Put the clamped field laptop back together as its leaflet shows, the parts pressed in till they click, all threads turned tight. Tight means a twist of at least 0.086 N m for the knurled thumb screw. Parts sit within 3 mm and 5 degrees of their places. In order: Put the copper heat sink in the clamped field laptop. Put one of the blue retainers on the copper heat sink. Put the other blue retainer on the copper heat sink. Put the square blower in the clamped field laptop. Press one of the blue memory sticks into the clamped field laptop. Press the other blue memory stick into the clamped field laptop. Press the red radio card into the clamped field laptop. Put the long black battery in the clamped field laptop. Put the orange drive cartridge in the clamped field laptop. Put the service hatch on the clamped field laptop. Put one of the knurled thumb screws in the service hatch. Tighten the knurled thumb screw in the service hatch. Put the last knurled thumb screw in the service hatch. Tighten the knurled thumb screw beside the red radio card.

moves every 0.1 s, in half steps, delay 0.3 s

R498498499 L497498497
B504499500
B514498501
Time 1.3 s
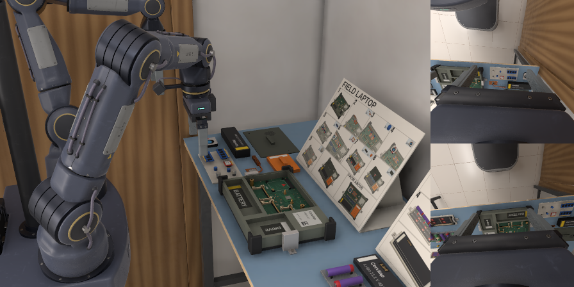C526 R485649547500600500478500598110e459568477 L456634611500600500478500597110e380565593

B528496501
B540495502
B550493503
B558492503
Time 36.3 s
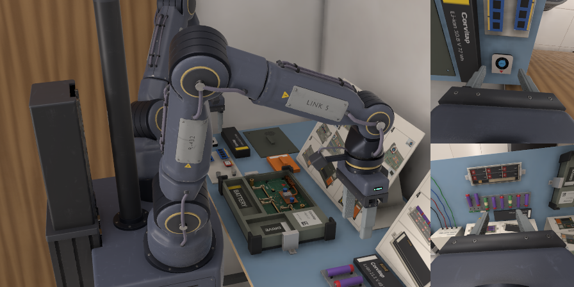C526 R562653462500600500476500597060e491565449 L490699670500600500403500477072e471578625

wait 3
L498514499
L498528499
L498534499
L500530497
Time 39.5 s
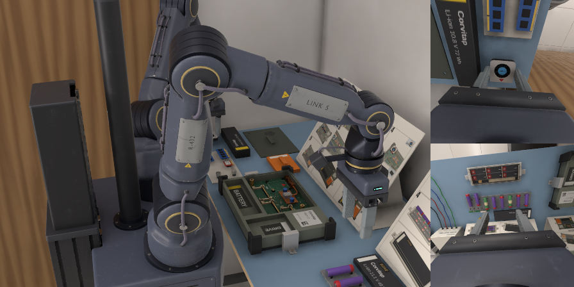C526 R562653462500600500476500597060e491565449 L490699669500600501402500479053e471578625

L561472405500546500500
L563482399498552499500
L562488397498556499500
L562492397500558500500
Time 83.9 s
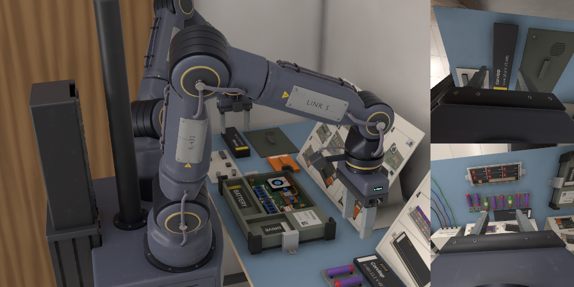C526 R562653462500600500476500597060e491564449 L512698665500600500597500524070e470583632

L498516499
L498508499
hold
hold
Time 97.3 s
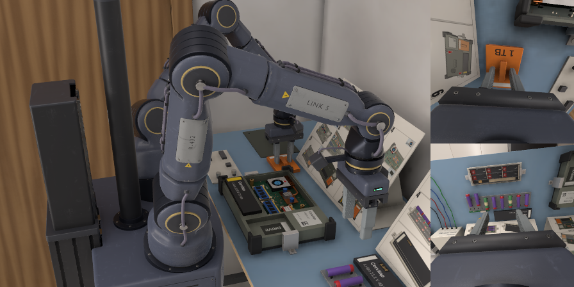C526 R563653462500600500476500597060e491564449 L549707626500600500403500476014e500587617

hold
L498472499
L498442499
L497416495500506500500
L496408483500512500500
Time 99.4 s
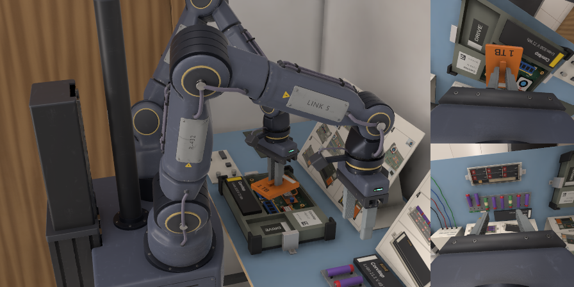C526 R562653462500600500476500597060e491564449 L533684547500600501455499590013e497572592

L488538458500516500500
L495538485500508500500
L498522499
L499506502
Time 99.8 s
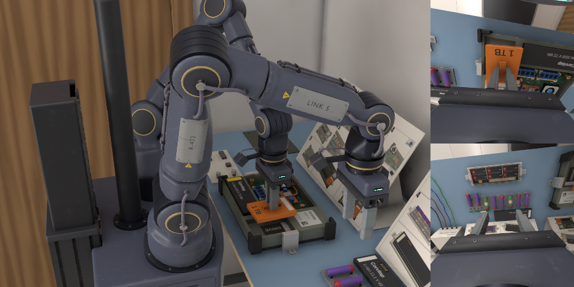C526 R563653462500600500476500597060e491564449 L529690532500600500474500597013e506577581

hold
hold
hold
L497498503
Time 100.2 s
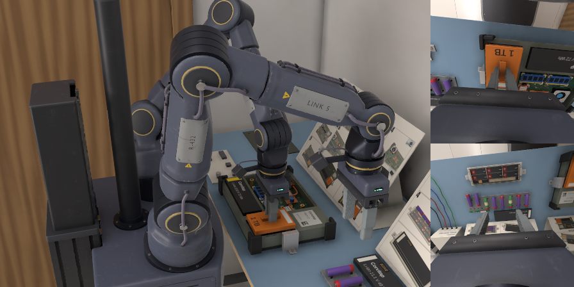C526 R563653462500600500476500597060e491564449 L529694531500600500476500597013e507578579

hold
hold
L499498502
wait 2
L499500502
L499504502498500499500
L497510500
L496512502
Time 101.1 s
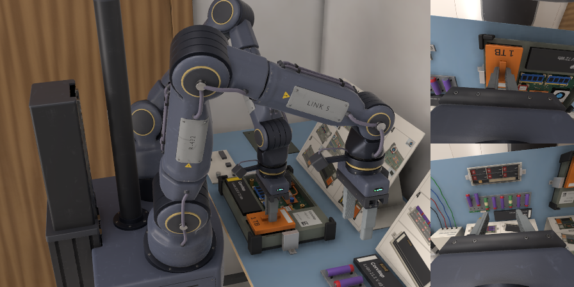C526 R563653462500600500476500597060e491564449 L529694531500600500476500597013e507578579

L496514502
L499514502
L499510502
L499506502
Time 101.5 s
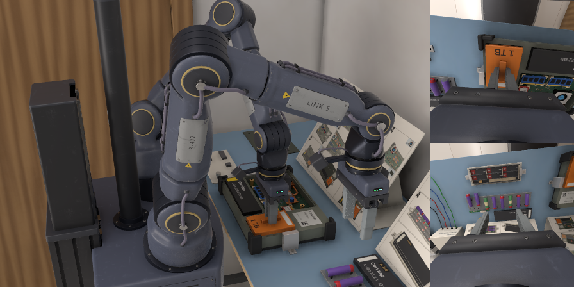C526 R562653462500600501476500597060e491564449 L529697531501600500476500597013e509579578

L499508502
L499514502
L499520502
L499526502
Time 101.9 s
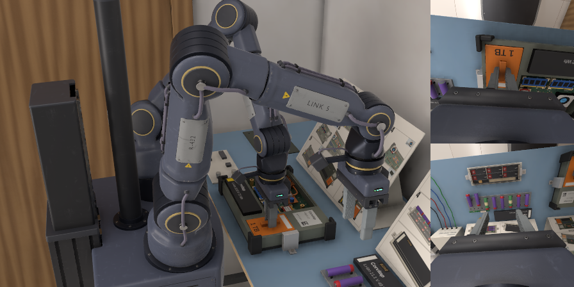C526 R562653462500600500476500597060e491564449 L529699531500600500476500597013e510580577

L499526502
hold
hold
hold
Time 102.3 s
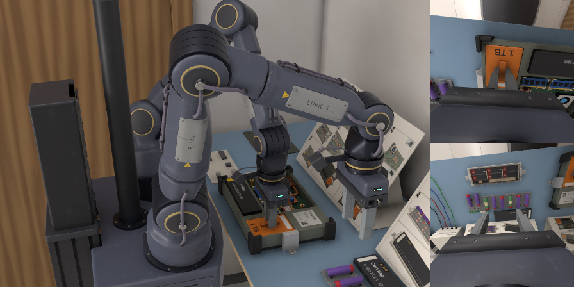C526 R562653462500600500476500597060e491564449 L529699531500600500476500597013e510580577

L499512502
L499500502
L499496502
L499492502
hold
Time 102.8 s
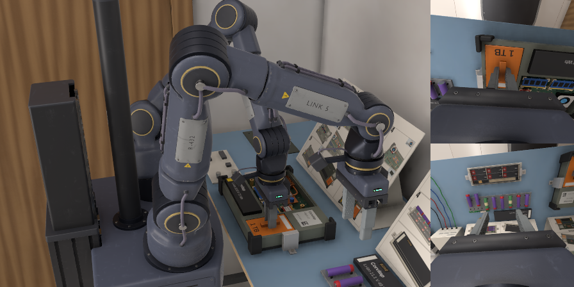C526 R563653462500600500476500597060e491564449 L529699531501600500476500597013e509580577

hold
L499492502499500502511
hold
hold
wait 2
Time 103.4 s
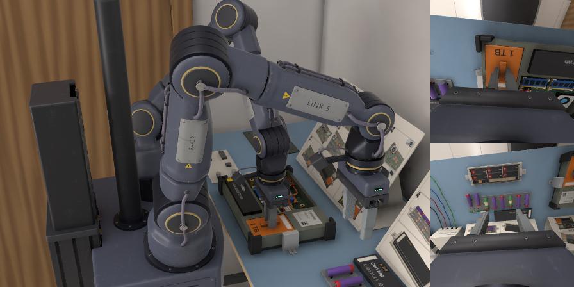C526 R563653462500600501476499597060e491564449 L529699531500600500476500597013e510580577

hold
hold
hold
hold
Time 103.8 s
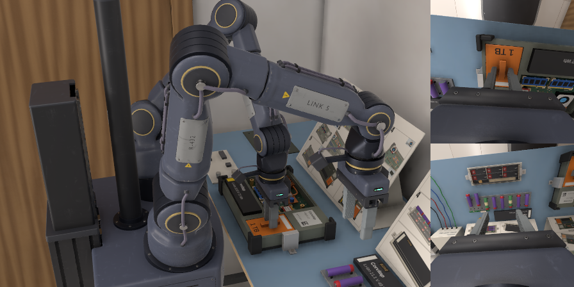C526 R563653462500600500476500597060e491564449 L529698531500600499476501597024e509580578

hold
L497500500
hold
L497500500
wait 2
L499474510500498500508
L500450524500494500500
L503452555500486500500
L505466586500480500500
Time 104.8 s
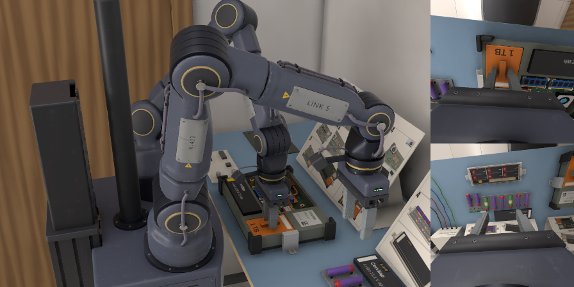C526 R563653462500600501476499597060e491564449 L529698531500600500475500597024e508579579

L509476610500472500500e450482573
L508482620500466500500e449486572
L508488626500464500500e449490562
L510492627501460498500e450492552
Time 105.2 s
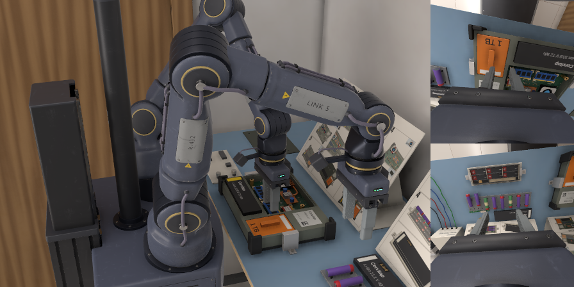C526 R563653462500600501476499597060e491564449 L531689545500600499464501593032e498574592

L509496621503458500500
L510496624502456501500
L509496621500456500500
L508498626500452500500
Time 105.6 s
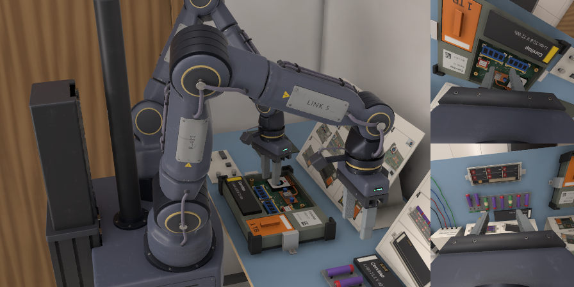C526 R562653462500600501476499597060e491564449 L534687575500600500436500577032e488572604

L510498624501452498500
L511500623503454500500
L509500621502454501500
L509500621500454500500
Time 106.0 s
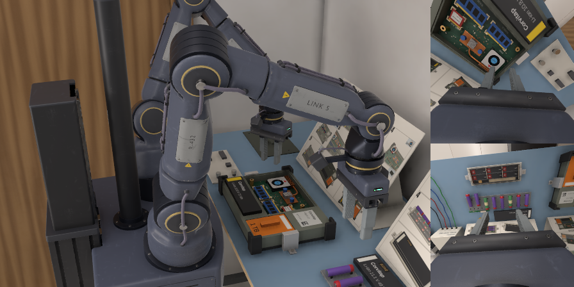C526 R562653462500600500476500597060e491564449 L536686598500600499416500554032e482572611

L508500623501454498500
L508504620501458498500e508526533
L509506621501460498500e514532539
L510508624500462500500e520538538
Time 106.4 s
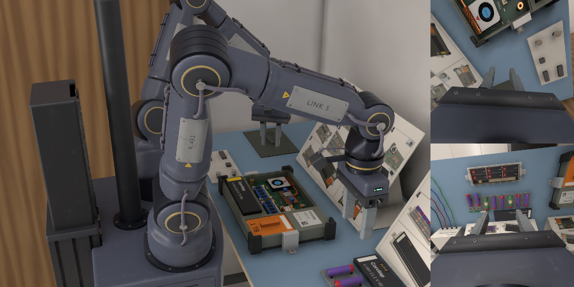C526 R563653462500600500476500597060e491564449 L539687624500600499403500523032e482575616

L509512621502466501500e524544539
L509518613503470500500
L507526596501476498500
L506534573501482498500
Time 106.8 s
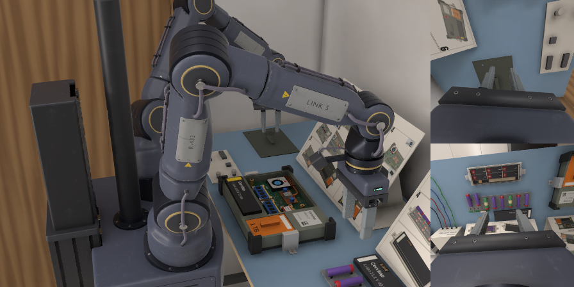C526 R562653462500600500476500597060e491564449 L541688651500600499400500493032e486583625

L503540539500490500500
L501540514
L499526502501498498500
hold
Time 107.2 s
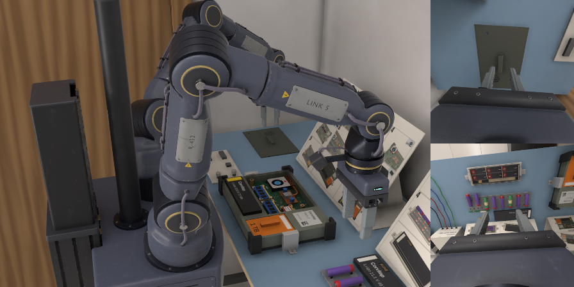C526 R563653462500600500476500597060e491564449 L543695670500600500403500477032e491593632

hold
hold
hold
hold
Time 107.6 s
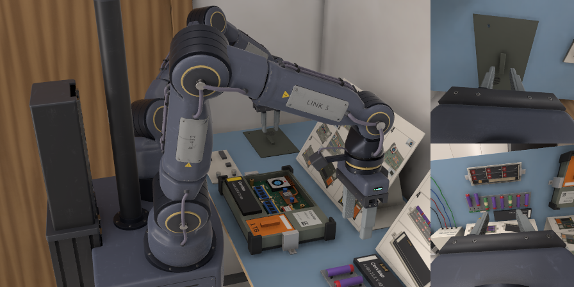C526 R562653462500600500476500597060e491564449 L543699670500600500403500476032e491595633

L500498497
L500496497
hold
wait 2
L500514497
